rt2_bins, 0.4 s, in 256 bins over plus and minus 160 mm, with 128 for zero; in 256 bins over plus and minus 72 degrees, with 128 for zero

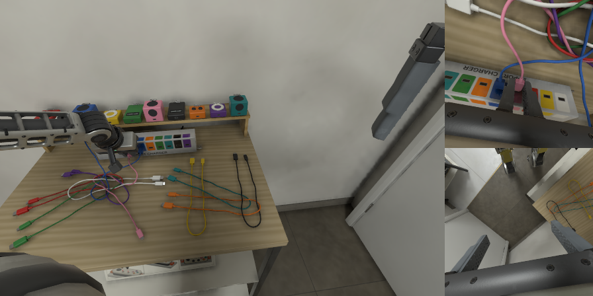R 326 -103 392, 0 0 -100, 0 100 0, 110. L 415 521 52, 42 27 -87, -53 85 0, 15. Base. Head 25 42. Camera 116 35 504, 67 31 -67, 42 -91 0

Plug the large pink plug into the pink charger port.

0 128 128 128 128 128 128 0 138 134 128 128 128 128 255 128 128 128 128 128
